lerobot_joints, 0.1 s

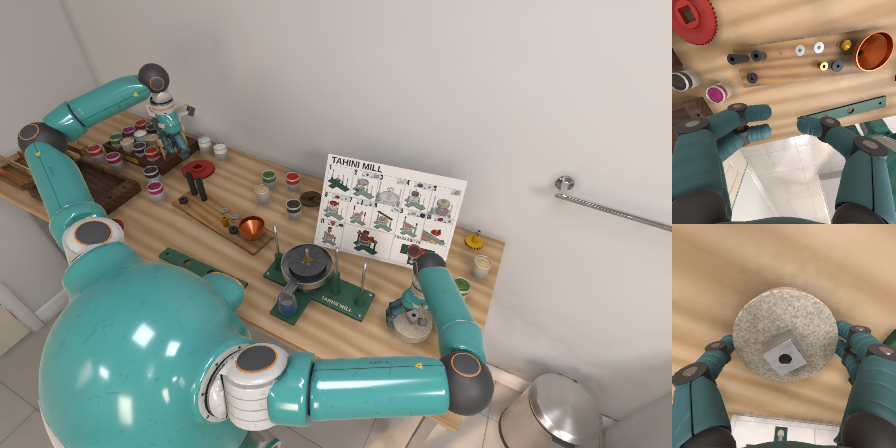R joints 81 78 -78 99 92 -75 -85, 475 -345 27, 1 -1 -100, -55 84 -1, 106, tips 0 -61 146, 12 62 146, -12 62 146. L joints 93 101 -61 98 -72 104 -76, 401 449 268, 1 0 -100, -16 -99 0, 25, tips 0 22 130, 12 -20 131, -12 -20 131. Torso joints 469. Base. Camera -87 -462 926, 58 40 -71, 59 -81 3
{"right_j1.pos": 81.4, "right_j2.pos": 78.1, "right_j3.pos": -78.5, "right_j4.pos": 98.9, "right_j5.pos": 92.2, "right_j6.pos": -74.6, "right_j7.pos": -84.5, "right_grip.pos": 84, "right_thumb_x.pos": 0.0, "right_thumb_y.pos": -61.3, "right_thumb_z.pos": 145.8, "right_index_x.pos": 11.5, "right_index_y.pos": 61.7, "right_index_z.pos": 146.1, "right_middle_x.pos": -11.5, "right_middle_y.pos": 62.2, "right_middle_z.pos": 146.5, "left_j1.pos": 92.7, "left_j2.pos": 100.5, "left_j3.pos": -60.6, "left_j4.pos": 97.7, "left_j5.pos": -71.9, "left_j6.pos": 104.5, "left_j7.pos": -76.4, "left_grip.pos": 20, "left_thumb_x.pos": 0.0, "left_thumb_y.pos": 21.8, "left_thumb_z.pos": 129.6, "left_index_x.pos": 11.5, "left_index_y.pos": -20.1, "left_index_z.pos": 130.8, "left_middle_x.pos": -11.5, "left_middle_y.pos": -20.5, "left_middle_z.pos": 131.0, "t1.pos": 469.3, "forward.pos": 0.0, "left.pos": 0.0, "turn_left.pos": 0.0}

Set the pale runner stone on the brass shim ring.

{"right_j1.pos": 81.4, "right_j2.pos": 78.1, "right_j3.pos": -78.4, "right_j4.pos": 98.9, "right_j5.pos": 92.2, "right_j6.pos": -74.6, "right_j7.pos": -84.6, "right_grip.pos": 71, "right_thumb_x.pos": 0.0, "right_thumb_y.pos": -52.4, "right_thumb_z.pos": 147.2, "right_index_x.pos": 11.5, "right_index_y.pos": 53.1, "right_index_z.pos": 148.3, "right_middle_x.pos": -11.5, "right_middle_y.pos": 53.5, "right_middle_z.pos": 148.4, "left_j1.pos": 92.7, "left_j2.pos": 100.5, "left_j3.pos": -60.6, "left_j4.pos": 97.7, "left_j5.pos": -71.9, "left_j6.pos": 104.4, "left_j7.pos": -76.4, "left_grip.pos": 20, "left_thumb_x.pos": 0.0, "left_thumb_y.pos": 21.7, "left_thumb_z.pos": 129.6, "left_index_x.pos": 11.5, "left_index_y.pos": -19.9, "left_index_z.pos": 130.7, "left_middle_x.pos": -11.5, "left_middle_y.pos": -20.6, "left_middle_z.pos": 131.0, "t1.pos": 469.3, "forward.pos": 0.1, "left.pos": 0.0, "turn_left.pos": 0.0}
